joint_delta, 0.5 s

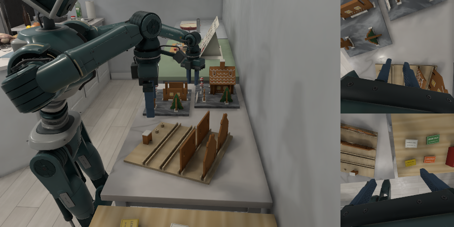R joints 122 69 -100 104 -74 107 -144, 401 -359 385, 0 0 -100, 0 -100 0, 110. L joints 96 37 -105 72 -81 81 86, 566 256 205, -1 0 -100, 79 -61 -1, 30. Torso joints 480. Base. Camera 455 -1082 722, 0 89 -46, 100 -2 -4

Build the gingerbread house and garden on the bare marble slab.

L496353515366523522720500 B500500500
